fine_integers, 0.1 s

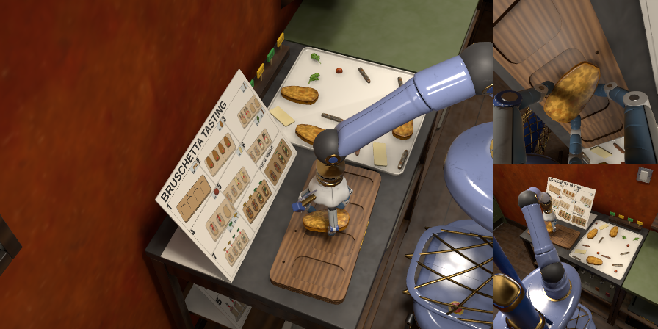R 440 336 71, 0 1 -100, 53 -85 -1, 63, tips 0 -45 145, 32 19 144, -32 18 144. Base. Camera 186 1116 1309, 31 -54 -78, -90 -43 -7
43990,33596,7062,-30150,-8579,49,6294,0,-4467,14531,3175,1898,14433,-3192,1822,14437,0,0,0

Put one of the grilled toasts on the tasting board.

42616,39709,7032,-30903,-4969,-79,4784,0,-3298,14362,3076,1142,14333,-3145,1089,14334,4,-3,1
